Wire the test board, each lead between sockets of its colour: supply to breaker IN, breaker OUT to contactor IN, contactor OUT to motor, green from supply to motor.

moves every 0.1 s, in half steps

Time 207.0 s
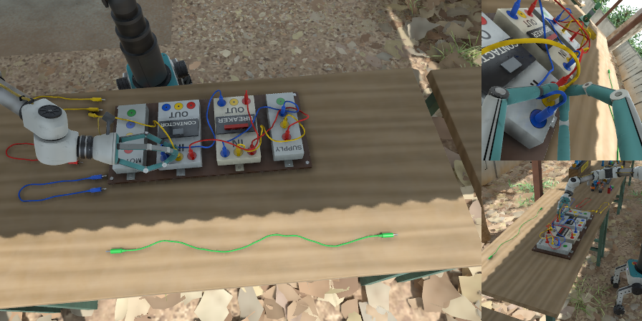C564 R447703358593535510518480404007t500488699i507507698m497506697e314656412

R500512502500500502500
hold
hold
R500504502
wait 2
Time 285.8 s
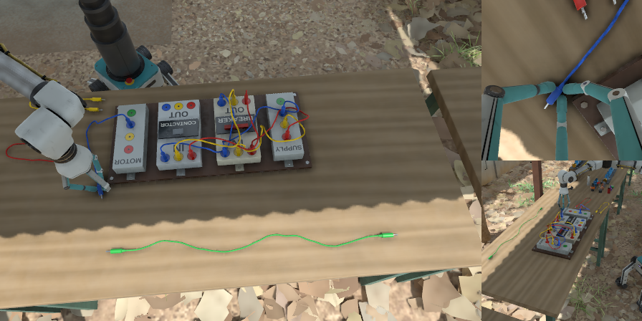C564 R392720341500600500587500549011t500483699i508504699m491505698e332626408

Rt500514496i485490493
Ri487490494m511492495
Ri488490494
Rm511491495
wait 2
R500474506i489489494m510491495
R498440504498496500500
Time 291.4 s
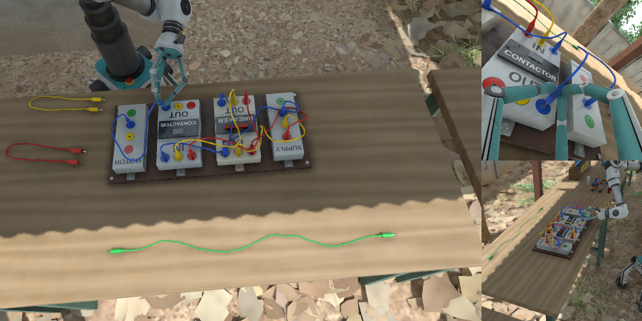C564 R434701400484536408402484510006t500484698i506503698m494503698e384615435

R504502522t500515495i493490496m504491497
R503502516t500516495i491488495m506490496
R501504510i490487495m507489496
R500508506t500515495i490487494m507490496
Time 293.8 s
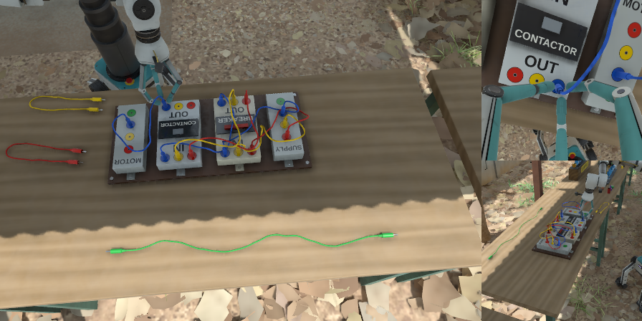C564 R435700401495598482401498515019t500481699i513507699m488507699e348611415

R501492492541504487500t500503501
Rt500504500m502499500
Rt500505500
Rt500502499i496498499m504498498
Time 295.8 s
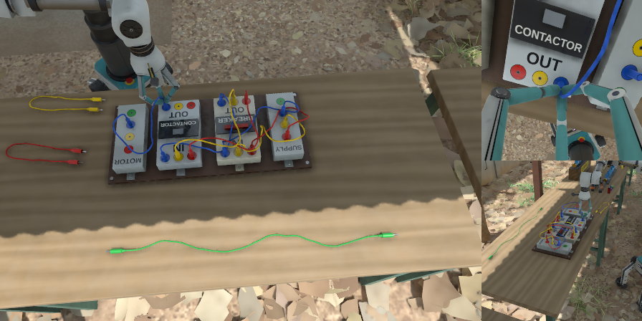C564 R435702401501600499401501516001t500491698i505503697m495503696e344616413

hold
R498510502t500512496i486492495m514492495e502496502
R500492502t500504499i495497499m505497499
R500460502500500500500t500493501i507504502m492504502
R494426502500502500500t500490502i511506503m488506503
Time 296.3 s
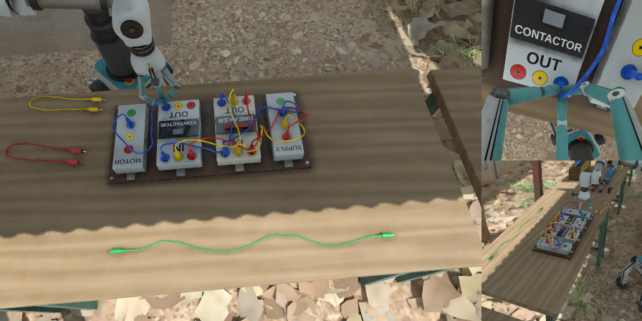C564 R435701401500600500401500516004t500490698i506504698m494504698e345615413

R475386508498516498500t500490502i512507502m488507502e468452504
R447366516500532498500t500495501i506504501m494504501e440438504
R406388527500552500500t500499500i502501500
R370420532500568500500
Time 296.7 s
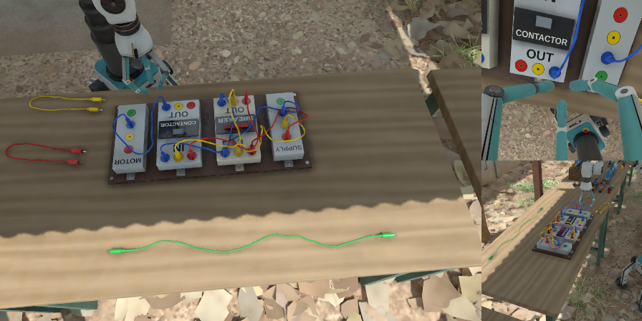C564 R430684402501600499404502529027t500480700i517510700m483510700e337607414

R344460537502580500500e349484491
R332484538502588502500i499500500
R331498541502592502500
R331504543502594502500
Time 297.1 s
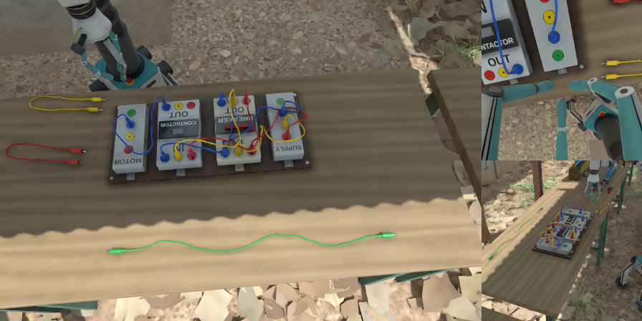C564 R405679408501600499425502567026t500481700i516510700m483510700e312605413

R333516540502594502500e337550514
R336530540502594502500e341562522
R352560537502590502500
R376590533502582502500
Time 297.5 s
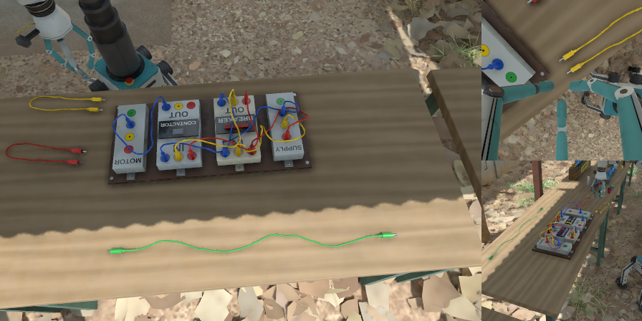C564 R383682413501600499460501592026t500481700i516510700m483510700e288614416

R414614524502570502500
R449624516502556502500
R473614512500538502500
R486596507
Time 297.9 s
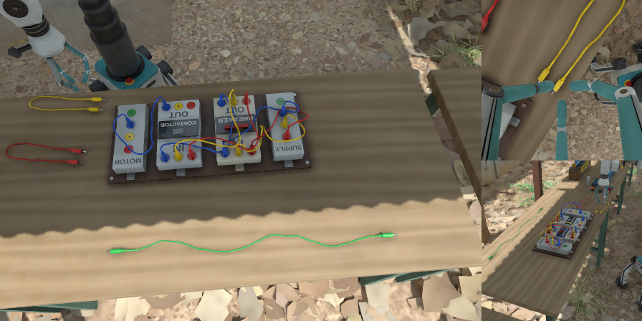C564 R369701416500600500498500600026t500481700i516510700m483510700e278625418

R492562507
hold
R498512504
hold
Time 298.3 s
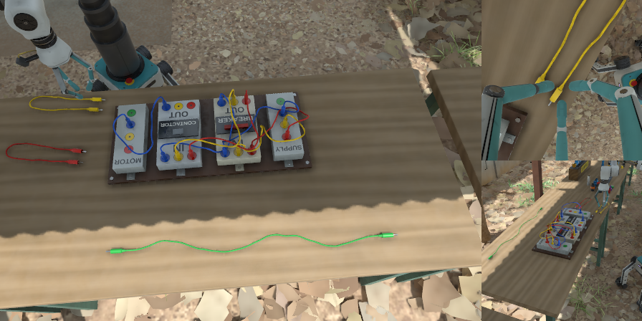C564 R368709417500600500502500600026t500481700i516510700m483510700e277627418

hold
hold
R511512507500498500500
R521526512502496500500
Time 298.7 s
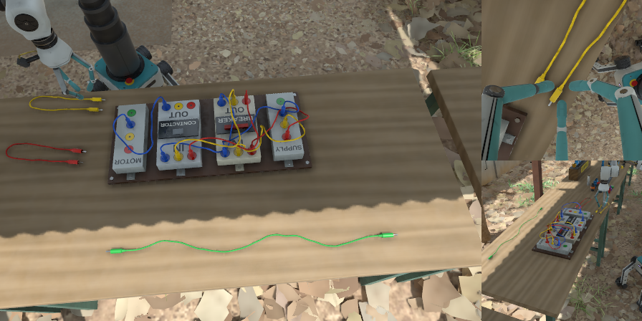C564 R369710417500600500502500600026t500481700i516510700m483510700e277628418

R529540516502494500500
R529546516
R521544512500496500500
R511540509
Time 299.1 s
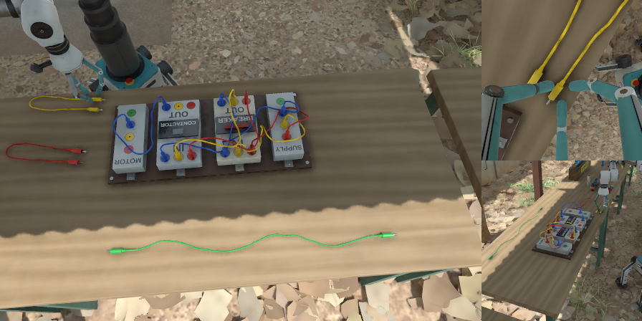C564 R373717419500600501499499600026t500481700i516510700m483510700e283627415

R504534506e504520498
R500530504
hold
Rm500499500
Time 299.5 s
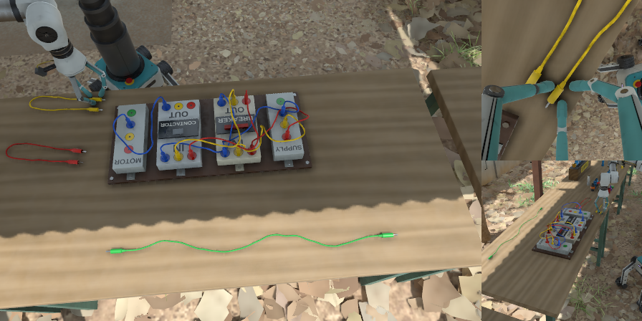C564 R373720419500600500499500600026t500481699i516510699m483510699e284629415

Rt500504500i496497500m503497500
Ri497498500
hold
R498512504t500504500i497498500m503498500
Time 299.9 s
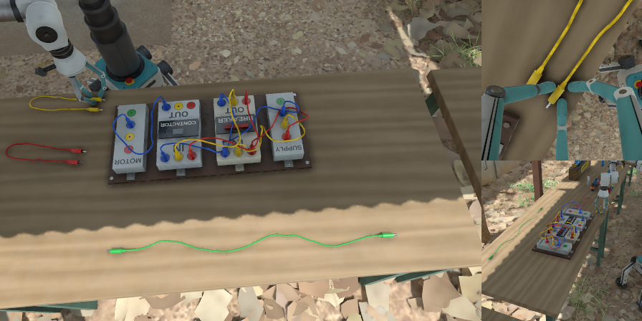C564 R373720419500600500499500600021t500483699i514509699m486509699e284629415

hold
Rt500504501i497498501m503498501
Ri497498501m503498501
Rt500505500
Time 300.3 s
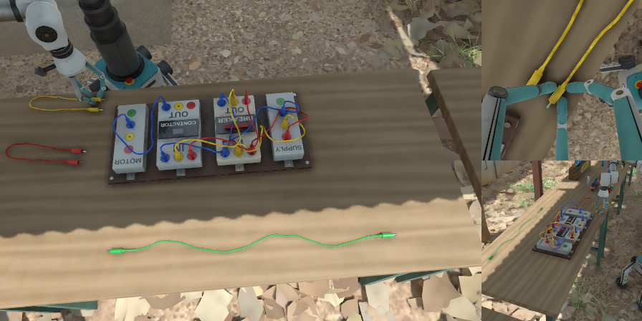C564 R373720419500600499499501600016t500485700i512507700m488507700e284629415

Rt500506500i496497500m504497500
Rt500502500i496497500m504497500
Rt500502499i499499499m501499499
Rt500508497i493495497m508495497
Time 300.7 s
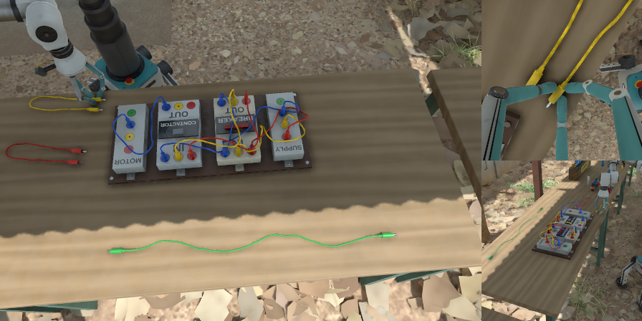C564 R373720419500600499499501600013t500485700i510506700m490506700e284629415

Rt500514495i486492494m514491494
Rt500517494i482489492m518489492
Rt500516495m513489494
Ri485489493m509489495
Ri485488493
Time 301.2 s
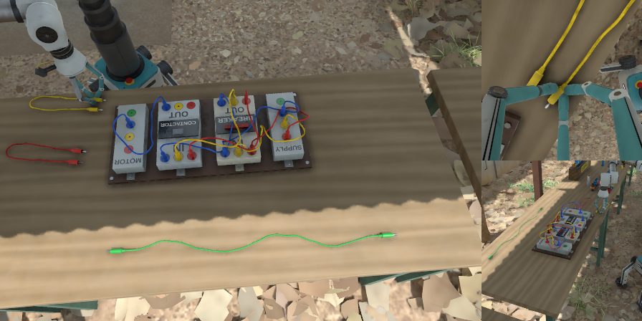C564 R373720418500600499499501600007t500487698i507506698m496506697e284629415

hold
hold
R498478504502500500500i486488493m508488495
R502444500502504498500
R507404491507520491500i487487494m508488495
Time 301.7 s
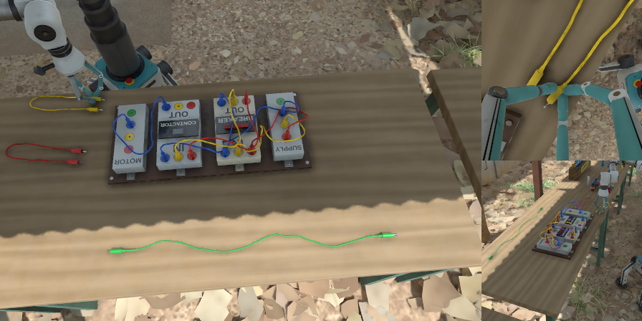C564 R374717418501600500500500600006t500486699i506505698m495505697e283629415

R513376483513540485500t500512497i494491497m502492498
R516372477522562478500
R518380469532576474500t500514495
R525396462540586473500e456502523
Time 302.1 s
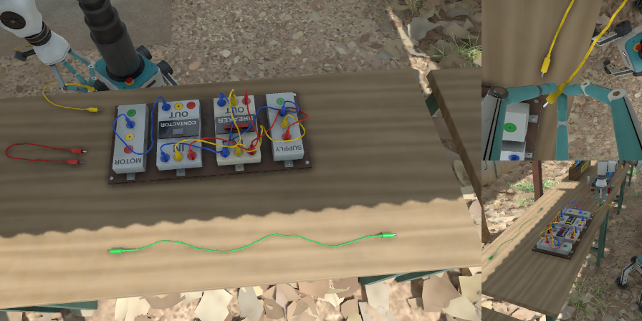C564 R377699415514599509530487595007t500486699i507505698m494504698e277628418

R533412453546590475500
R542430445553590478500
R548446440557590482500t500515495i493490496m503491498
R549462436563588485500t500517494i492488495m505490497
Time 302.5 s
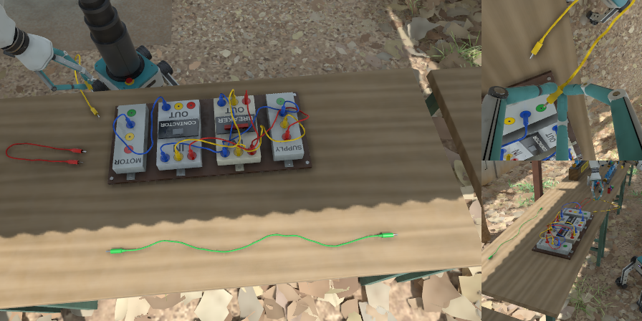C564 R384688407533591524566459564007t500486699i507505698m494504698e273628420

R551472434567586487500t500518494i490487494m507488496
R555480432572584491500t500517494i489486494
R555488432574580493500
R557492430578576496500i490486494e549488478
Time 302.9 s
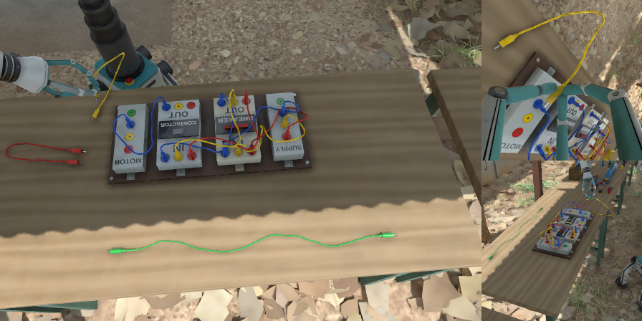C564 R393684398552577538580441511006t500486699i506504698m494504698e276628418

R559496429582570500500
R561500427587566504500
R565506425589562506500
R568516421589556508500i491486494m505488496e608530464
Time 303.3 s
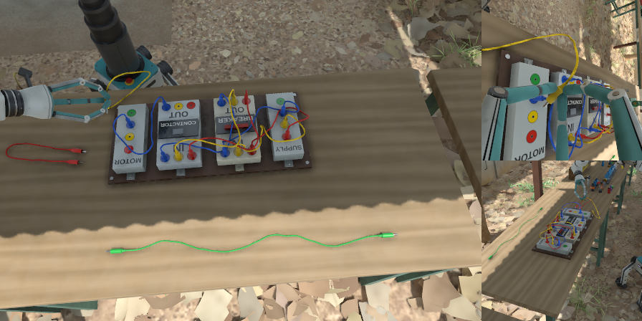C564 R402683388564560547577447464006t500486699i506504698m495504698e287626414

R569528423587550508500e618558463
R558554438579540508500e610584470
R541578459567530507500e595594479
R520584478546520505500e565590489
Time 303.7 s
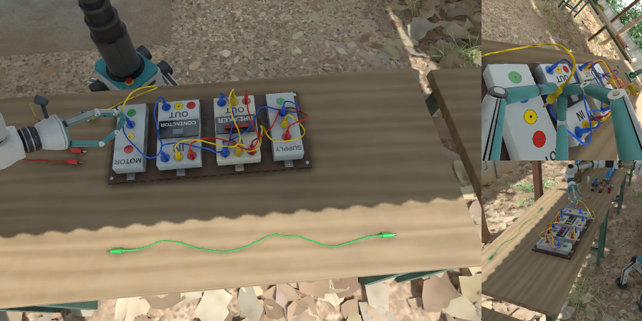C564 R413691377574540554565477428006t500486699i506504698m494504698e303635409

R508576493t500513496i496491497m500493499e540574497
R502550500
R500528504
R500510504i490494496m509494496
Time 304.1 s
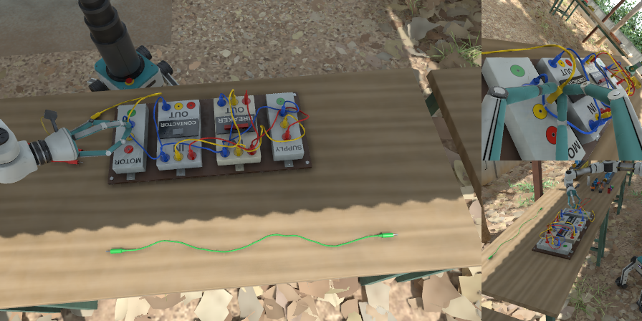C564 R413698376576536554562483424007t500486699i507504698m494504698e307644408

hold
hold
hold
hold
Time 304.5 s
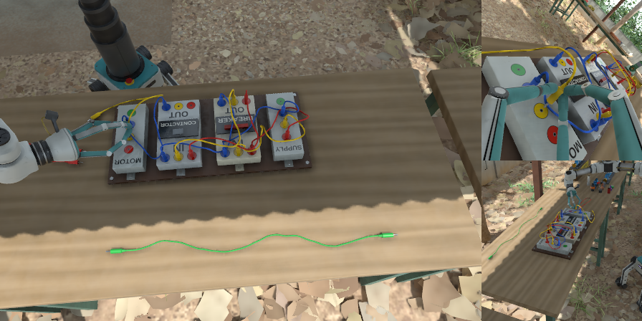C564 R413699376576536554562483424007t500487699i506506698m495505698e307644408

hold
hold
R500494504
hold
hold
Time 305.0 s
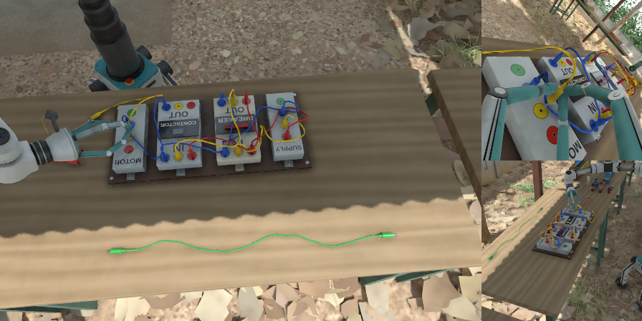C564 R413699376576536554562483424007t500487699i506506698m495505698e307644408

hold
R498496504
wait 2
R500502504498500498500
R500510504496498496500
R500514504e512524501
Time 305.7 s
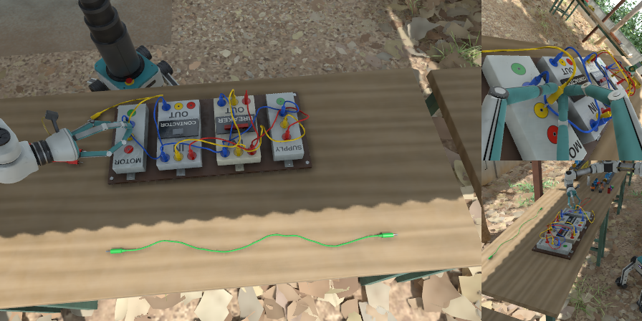C564 R413700376576536554562481424007t500487699i506506698m495505698e307644408

R500514504e512526501
R500512504e510526501
R498510504e510522501
R494504500e508520501
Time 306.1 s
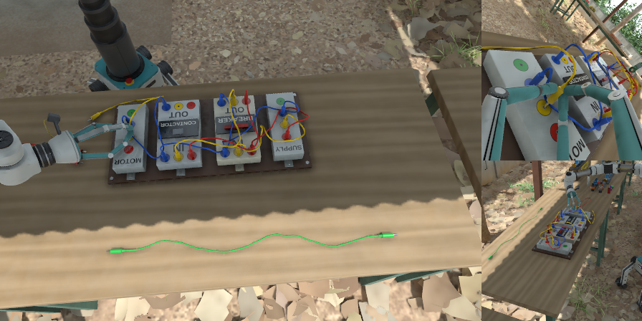C564 R413702376576535554563480425007t500487699i506506698m495505698e307647409

R490500495e508516501
R483498493e506516502
R483498491e508516501
R485500493e508516501
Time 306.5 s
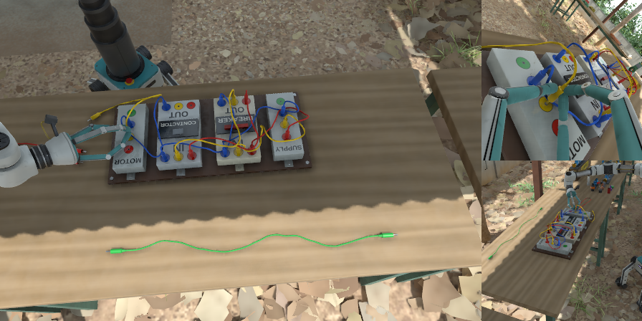C564 R412702375576535554563480425007t500487699i506506698m495506698e306649409

R490504495t500513496i489491495m510491495e512516501
R494506498t500515495i487490493m511491494e512518501
R496508502t500516494i485489492m513490493e510518501
R498510504i485489493e510520501
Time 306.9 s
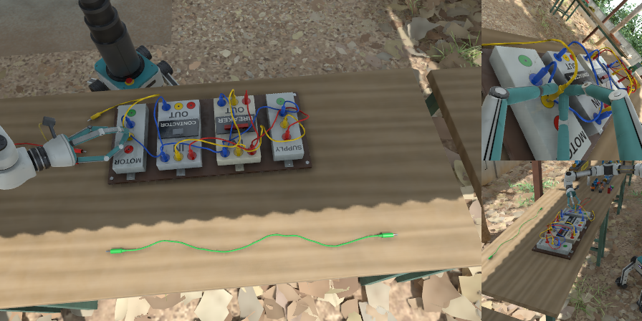C564 R411702374576535554563480425006t500488699i507506698m497505697e306651409

R500510504m512490494e510518501
R500510504t500515495m511489494
hold
Ri483488492
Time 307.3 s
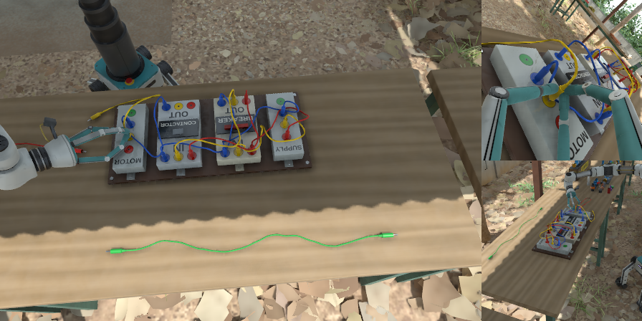C564 R411703374576535554563480425006t500488699i507507698m497506697e306653409

hold
hold
R500498504t500513496i485489494m510490495
R500494506498500502500t500506498i493495497m504495498e502508502
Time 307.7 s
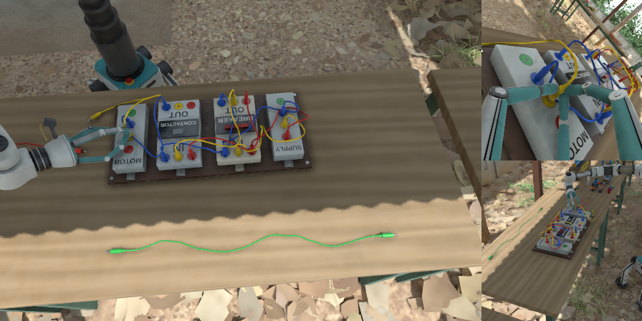C564 R411703374576535554563480425006t500488699i507507698m497506697e306653409

R501486508489504517500t500499500i500501500m499500500e478492502
R503478510479506536500i501501500m499501500
R507468516464510561500t500499500i502501500m499501500
R511460519452514582500t500498500m498501500
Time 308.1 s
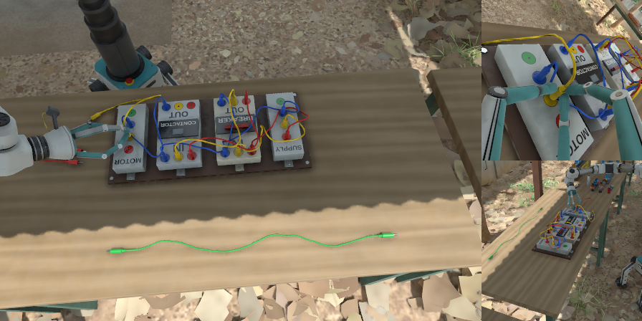C564 R410703375571550549564484425010t500486699i508508699m495507698e302649410

R518458523443516594500t500496500i503501500m497501500
R522460522437518601500t500498500
R523466518437520599500m499500499e595432487
R523474516441520593500t500501500m501499499e624438489
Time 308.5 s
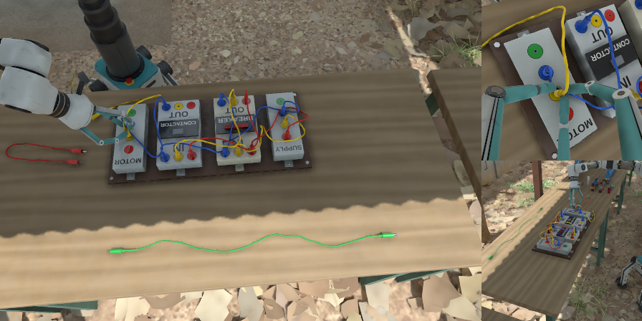C564 R411700376538589525563495423016t500484699i511509699m491510698e306638408

R519480513451516576500
R515486511462512559500t500501501i501497501m497498502
R509492507477508538500t500499500i501498500m496498501
Rt500505498i493494497m504494498
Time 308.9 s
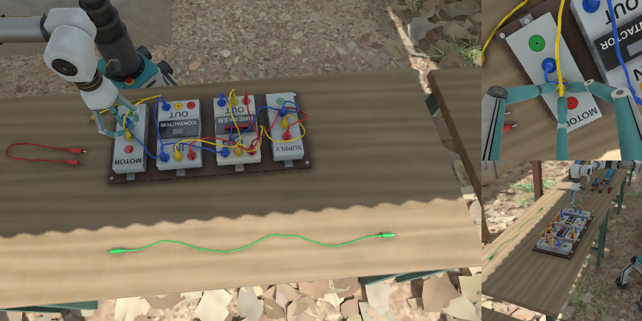C564 R412699376503600502558500419015t500485699i512507699m489507699e322631407

Rt500501500i499499500m500499500
Rt500506499i493496498m506496498
R498498502498500502500t500510497i489493496m512493496
Rt500501501i500500502m500500502
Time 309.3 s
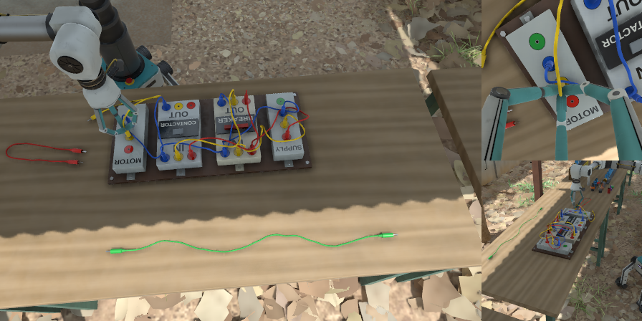C564 R411699376500600500558500418002t500491697i506503697m494503697e324631407

Rt500498501i501501501m498501501
Rt500505499i493496498m507497498
Rt500513495i484491492m516491493
Rt500515495i482489492m518490492
Rt500514495i482490492
hold
R500502504m518490492
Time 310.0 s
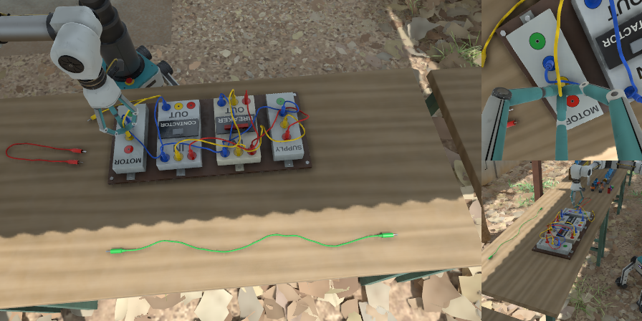C564 R411699376500600500558500418001t500492698i505503698m494503698e324631407

R500508504
R500518504
R498528502
R496534502
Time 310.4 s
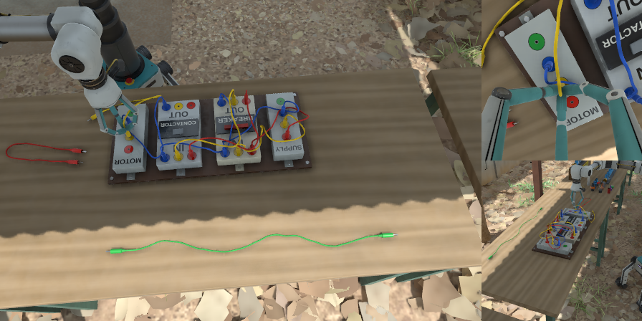C564 R412700376501600499558499418001t500492698i505503698m494503697e325631407

R496540500
R496538500
hold
hold
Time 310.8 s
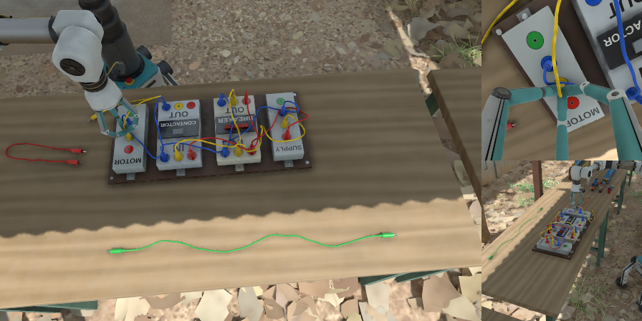C564 R411702375501600499558499418001t500492698i505503697m495504697e324632407

hold
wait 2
R498510504t500511496i485491494m515491494
R500490504t500504499i494496498m506496498
R500460504500500500500t500492501i507503501m493503501
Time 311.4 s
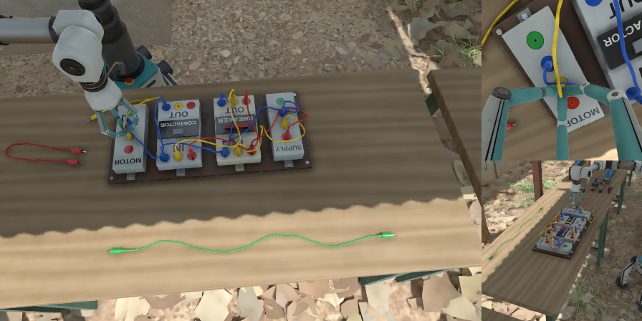C564 R411701375501600499558499418001t500492698i505504697m495504697e325632407

R497424508t500489502i512506502m489506502e492466503
R482384521498498498500t500489502i512506502m488506502
R461366543498494498500t500495501i507504502m493503502
R431390573500492500500t500499500i501501501m498501501
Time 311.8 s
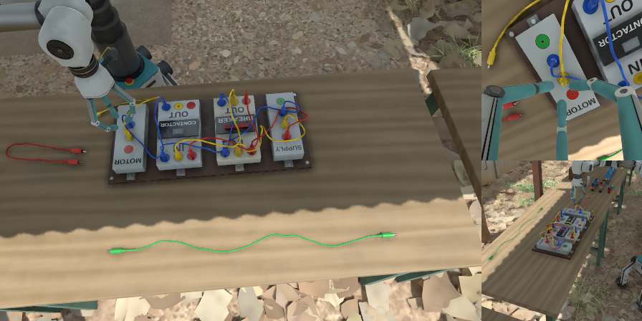C564 R410688377501600499558498419027t500480700i517510700m483510700e322627408

R403428599500488500500i499500500m501500500
R382472617502486502500t500501500
R375510624502484502500e363514516
R386554615502484502500
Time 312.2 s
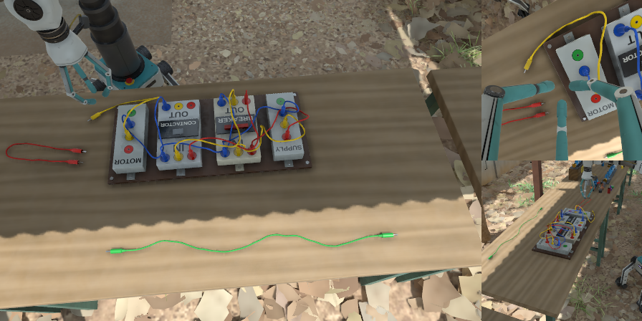C564 R394681393501600498564498423025t500481700i516510700m483510700e305626409

R405592597502486502500
R435618571504488502500
R461626543504492502500
R480616526502494502500
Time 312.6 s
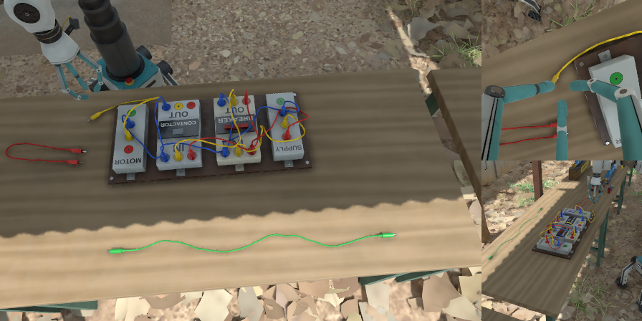C564 R383696405501600499569499427025t500481700i516510700m484510700e291631412

R489596515
R495562508
R496532506
hold
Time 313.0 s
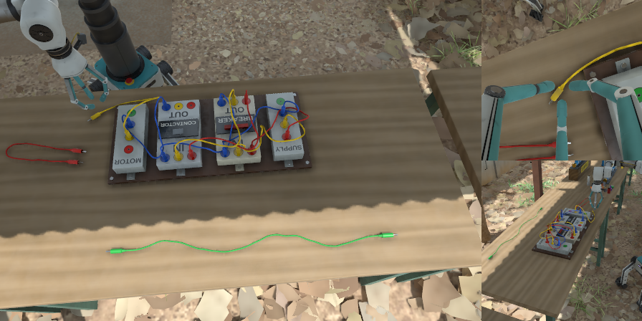C564 R381708407500600500570500428025t500481700i516510700m484510700e289635412

hold
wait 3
R500498502
R502500502
hold
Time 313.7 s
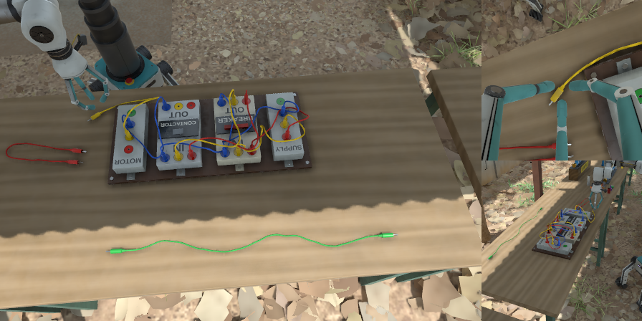C564 R381709407500600500570500428025t500481700i516510700m484510700e289635412

hold
R500498502
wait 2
R495512492
R493526480
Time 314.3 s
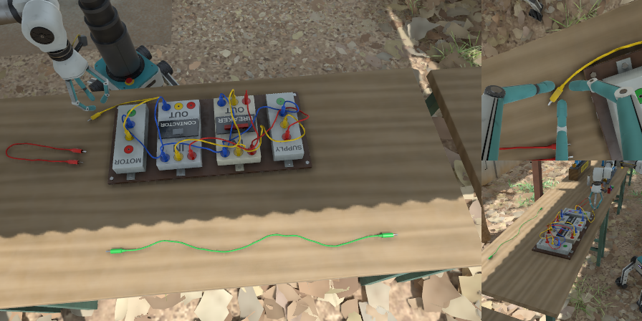C564 R381710406500600500570500428025t500481700i516510700m484510700e289636412

R490542473
R490548473
R493546480500500500500
R495540490
